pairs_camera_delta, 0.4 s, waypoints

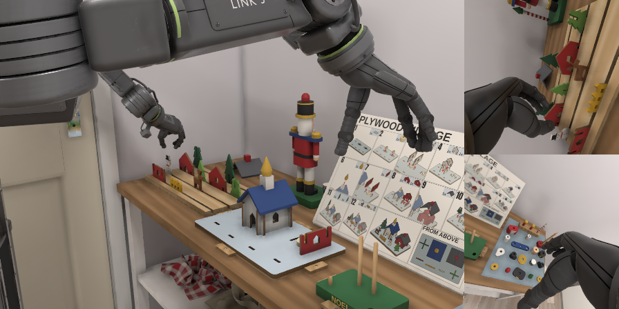R 181 -12 623, 3 96 27, 98 -9 19, 81, tips 13 -10 103, 18 89 104, 3 90 105, -11 90 102, -24 88 86. L -183 -29 1489, -18 64 75, -94 11 -31, 20, tips 13 -23 105, 20 -55 105, 6 -55 105, -8 -34 55, -18 -33 50. Base. Camera 1280, -4 -96 -27

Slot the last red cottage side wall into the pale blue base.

R: position x=+0 y=+0 z=+0 | L: position x=-37 y=+29 z=+77 rotation rx=+4.0 ry=-9.3 rz=-3.3 grip=-1 thumb thumb_x=+0 thumb_y=+0 thumb_z=+0 index index_x=+0 index_y=+0 index_z=+0 middle middle_x=+0 middle_y=+1 middle_z=+0 ring ring_x=+0 ring_y=+1 ring_z=+0 little little_x=+0 little_y=+0 little_z=+0 | base forward=+0 left=+0 turn_left=+0.0
